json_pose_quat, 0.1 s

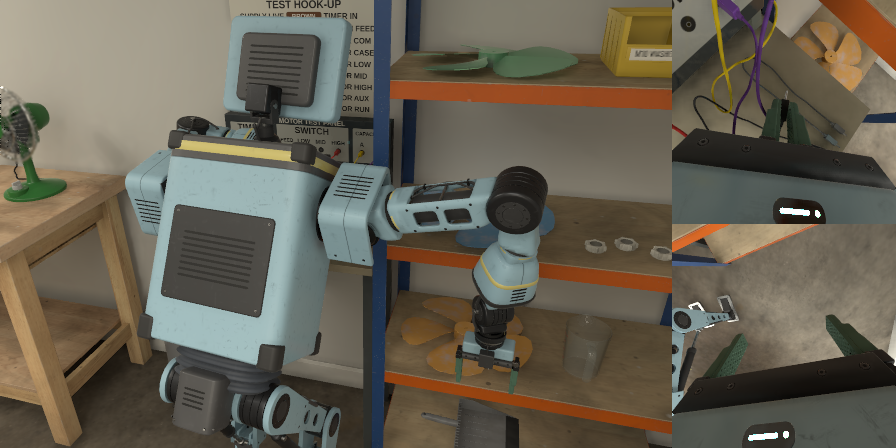R 104 -545 713, 0 -1 -100, 1 -100 1, 110. L 492 -9 926, 34 -51 -79, -83 -56 0, 11. Base. Camera -915 -597 1611, 83 34 -44, 37 -93 -3
{"right": {"position": [0.104, -0.545, 0.713], "rotation": [0.006, 1.000, 0.003, -0.002], "gripper": 0.110}, "left": {"position": [0.492, -0.009, 0.926], "rotation": [0.153, 0.836, -0.445, 0.282], "gripper": 0.011}, "base": [0.000, 0.000, 0.000]}

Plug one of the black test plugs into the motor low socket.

{"left": {"position": [0.511, -0.011, 0.930], "rotation": [0.105, 0.896, -0.292, 0.317], "gripper": 0.000}}
